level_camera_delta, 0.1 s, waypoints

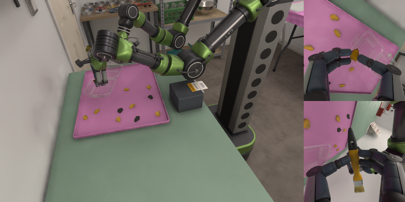R -176 397 773, -7 40 -92, 44 -81 -39, 15, tips 0 -16 128, 12 16 130, -12 16 130. L -264 447 684, -29 95 13, -48 -26 84, 12, tips 0 15 129, 12 -14 131, -12 -14 131. Base. Camera 1411, -5 64 77, 100 7 0

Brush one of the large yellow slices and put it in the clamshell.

R480464544496517492485t500512493i500490495m500490495 L473554582490490475488t500495497i500504498m500504498 B500500500
